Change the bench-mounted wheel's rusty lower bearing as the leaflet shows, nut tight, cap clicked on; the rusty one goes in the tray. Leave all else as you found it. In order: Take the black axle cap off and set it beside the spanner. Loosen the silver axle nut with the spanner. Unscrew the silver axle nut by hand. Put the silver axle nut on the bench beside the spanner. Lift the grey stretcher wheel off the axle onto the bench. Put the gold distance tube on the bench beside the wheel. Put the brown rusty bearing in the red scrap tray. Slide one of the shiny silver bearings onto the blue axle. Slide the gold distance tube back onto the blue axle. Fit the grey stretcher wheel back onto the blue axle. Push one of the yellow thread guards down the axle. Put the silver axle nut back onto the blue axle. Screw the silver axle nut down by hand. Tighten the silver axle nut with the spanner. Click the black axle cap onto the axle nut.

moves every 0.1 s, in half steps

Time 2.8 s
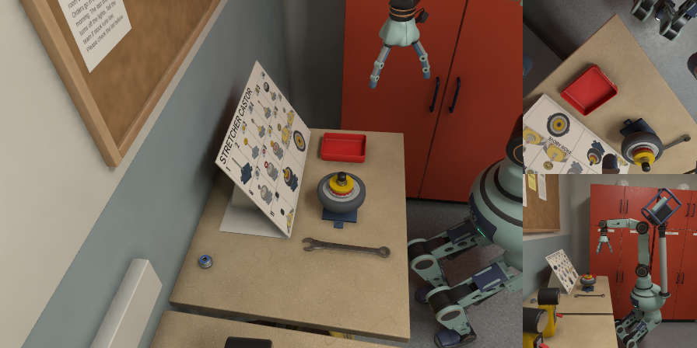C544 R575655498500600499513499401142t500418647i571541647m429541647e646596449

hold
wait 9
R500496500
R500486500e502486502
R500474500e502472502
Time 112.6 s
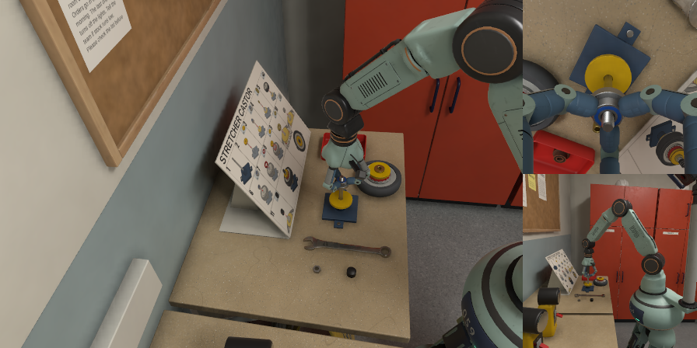C544 R531694435499600500402499522020t500481631i515508631m485509631e574572387

R502558500i489495494m510494494
R502560500
R502556500
R502546498
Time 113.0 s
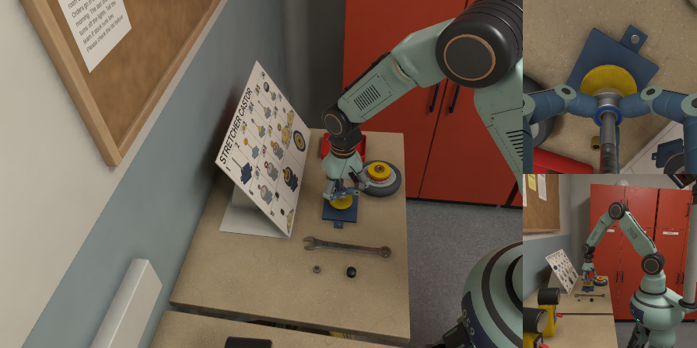C544 R532702435500600500402500522020t500481631i515508631m485509631e570576391

R502538498
R502536500
R500534500
hold
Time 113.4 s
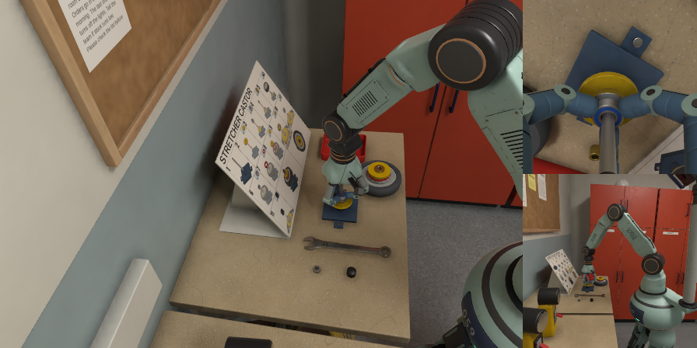C544 R532706435499600501402499522020t500481630i515508631m484508631e569578392

hold
R502526500
R502530500
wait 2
R500524500t500505499i492495497m508495497
R500518500t500502500i497498499m503498499
R502512500t500499500i501500500m499500500
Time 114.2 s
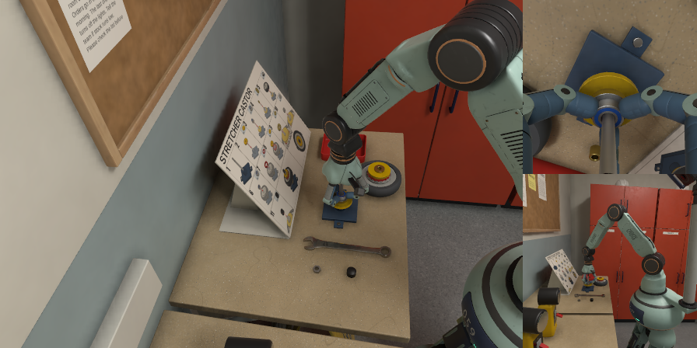C544 R532707435500600501402499522020t500480630i515509630m484508630e569579392

R502504500t500497500i503502500m497502500
R500492500t500494501i505503501m495503501
R500476500t500497501i503502501m497502501
R500446500t500499501i503501501m498501501
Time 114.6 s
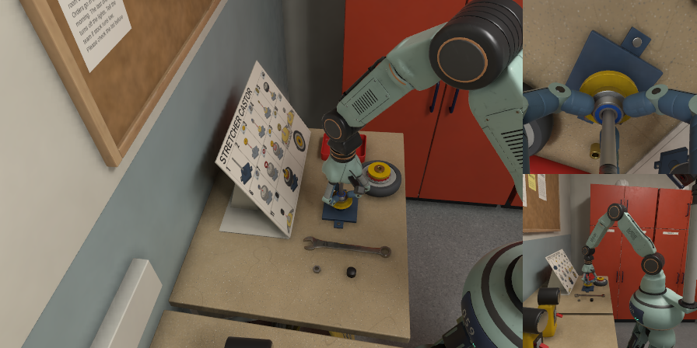C544 R532704435500600500402500522029t500476630i519511630m481511631e570577391

R500424500t500500501i502501501m498501501
R500414500t500499502i502501502
R500416502500498498500m498501502
R501428506500490498500i501501501m499501501
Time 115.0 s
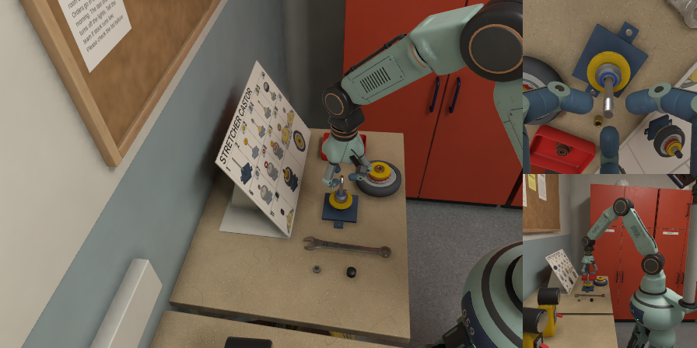C544 R532689435500600500402500521032t500476632i520512632m479512631e577570384

R498446514500480500500
R497488529500470500500
R494528548500464500500i501500500
R491556568500458498500
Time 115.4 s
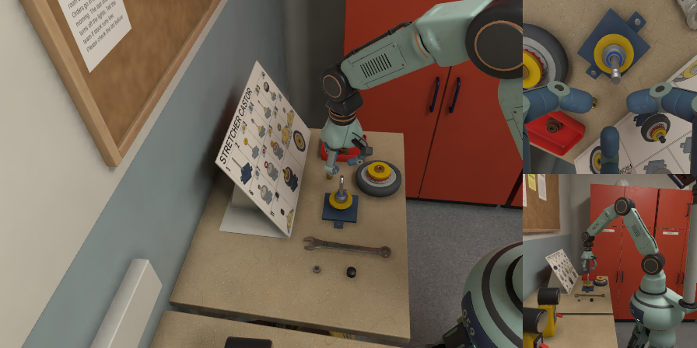C544 R531681439500600500400500504033t500475632i521512632m479512632e577571387

R491568579500452498500
R491572579500452500500
R491570577502454502500
R494556562502462502500
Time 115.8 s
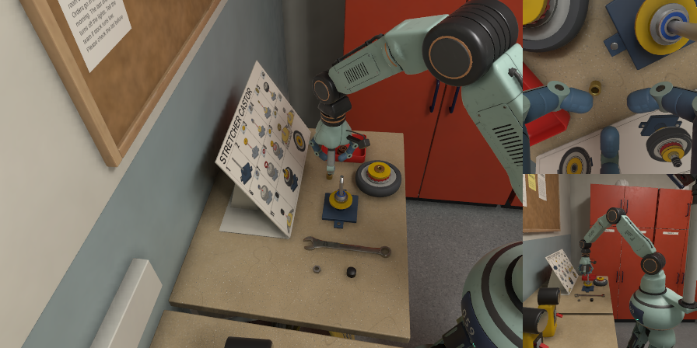C544 R529696456500600499405500469034t500475632i522512632m478512632e570584402

R497538541502474500500
R497520521502488500500
hold
hold
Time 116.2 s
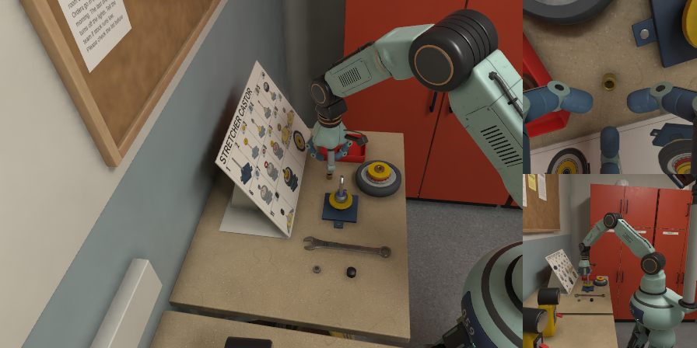C544 R528703464500600500411500454034t500475632i522512632m478512632e568589407

hold
R502520500
R502540500
R502558500
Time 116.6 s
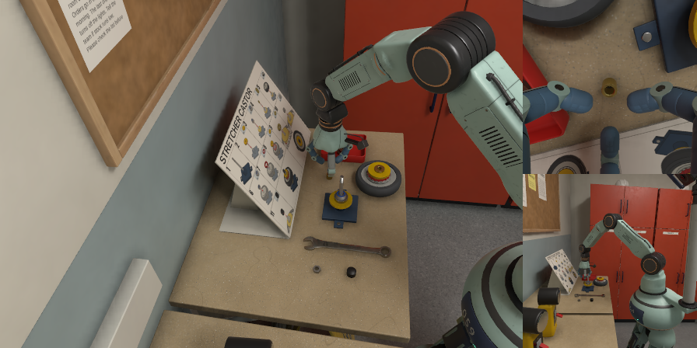C544 R528707464500600500411500454034t500475632i522512632m478512632e567591408

R502564502
R500550502
R500530500
hold
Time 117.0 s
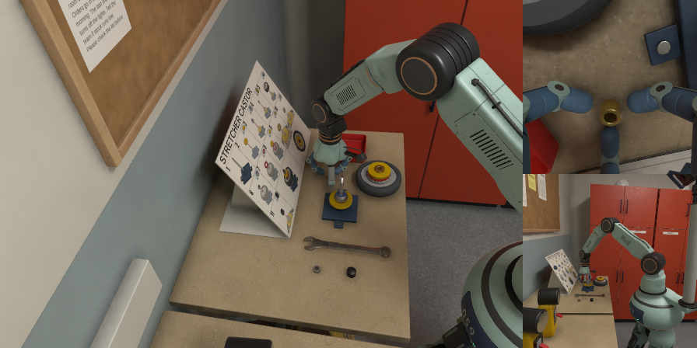C544 R528717464500600500411500454034t500475632i522512632m478512632e564597412

hold
R500500500
Rt500505500i496498500m504498500
hold
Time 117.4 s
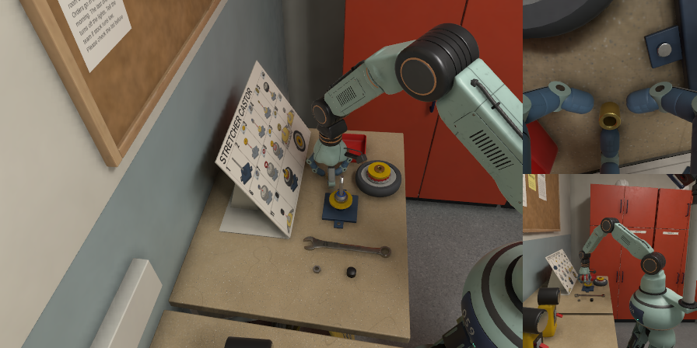C544 R528718464500600500411500454032t500476632i521512632m479512632e564597412

Ri496498500m504498500
Rt500503500i496498500m504498500
Rt500503500i496498500m504498500
Rt500503500i496498500m504497500
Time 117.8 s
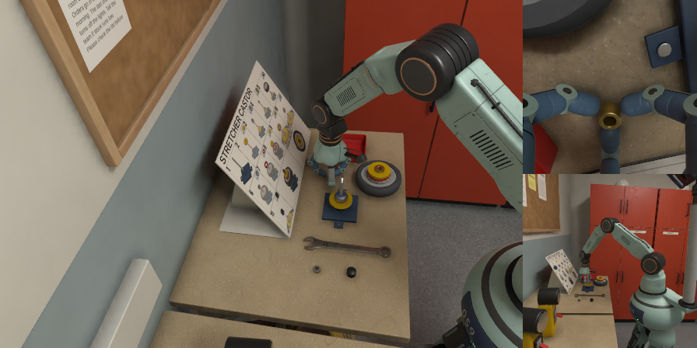C544 R528718464500600500411500454020t500482633i516509632m484509632e564597412

Rt500503500i496498500m504497500
Rt500504500i496498500m504497500
Rt500504500i496498500m504498500
Rt500500499i499499499m501500499
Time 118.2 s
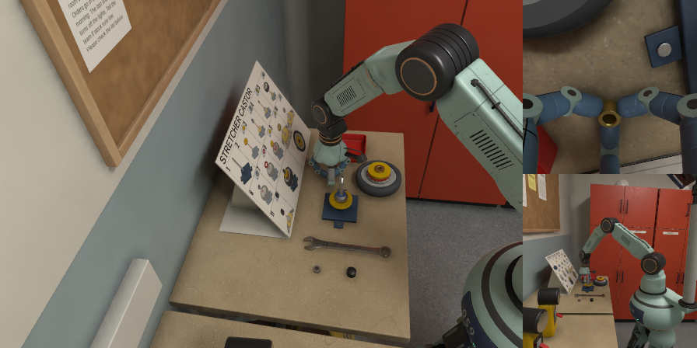C544 R528718464500600500411500454014t500485633i513508633m487507633e564597412

Rt500502497i495497496m505497496
Rt500506495i491494492m510494492
Rt500509494i488493491m512493491
Rt500508495
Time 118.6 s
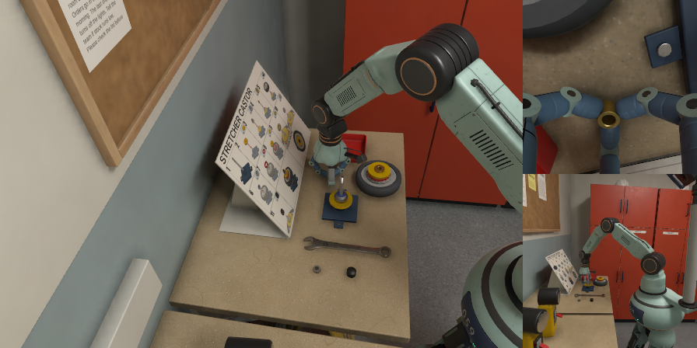C544 R528718464500600500411500454012t500485631i512507631m489506631e564597412

hold
hold
R500484500
R500466500
R500442498
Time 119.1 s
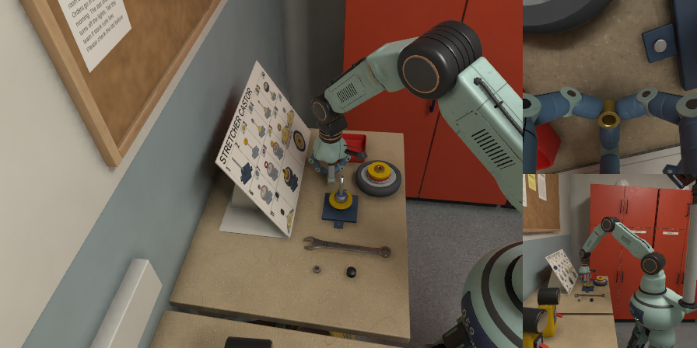C544 R528714464500600500411500454012t500485631i512507631m489506631e565595410

R501424494
R503412483
R505412467
R506420448
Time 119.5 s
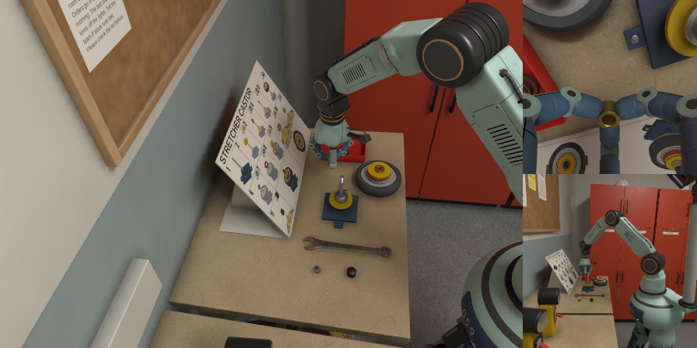C544 R529699461500600500411500454012t500485631i512507631m489506631e570584402

R505432434
R507446420
R508460415
R508474428
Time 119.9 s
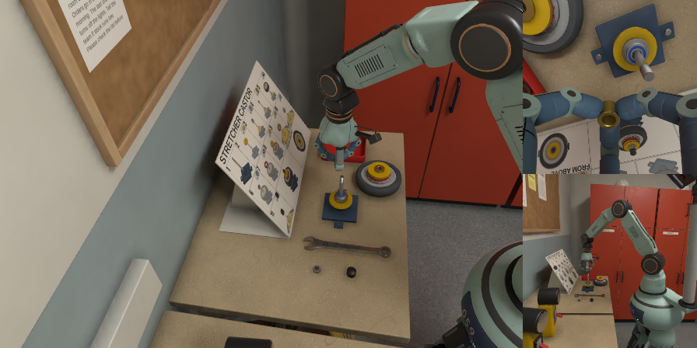C544 R531684443500600501411500454012t500485631i512507631m489506631e576572388

R507488444
R502508465
R501522484
R499518494
